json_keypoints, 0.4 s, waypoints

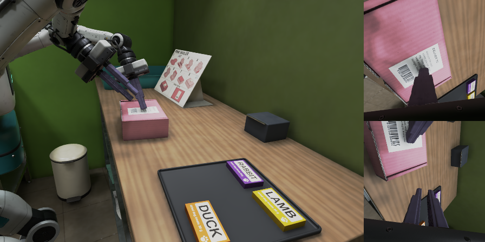R 444 -170 174, 59 -46 -67, 53 -41 74, 14. L 531 -75 94, 9 -49 -87, 81 -47 36, 0. Base. Camera 168 -803 358, 56 74 -37, 81 -59 5
{"right": {"points": [373.6, -114.8, 253.9, 435.0, -162.8, 161.1, 453.0, -176.9, 186.5]}, "left": {"points": [519.4, -15.8, 198.1, 538.8, -79.6, 97.8, 522.7, -70.1, 90.7]}, "base": [0.0, 0.0, 0.000]}

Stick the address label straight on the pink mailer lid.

{"right": {"points": [369.8, -153.7, 273.8, 424.4, -209.6, 181.2, 440.6, -225.6, 206.7]}, "left": {"points": [519.6, -15.5, 202.2, 538.6, -79.3, 101.8, 522.5, -69.8, 94.8]}, "base": [0.0, 0.0, 0.001]}
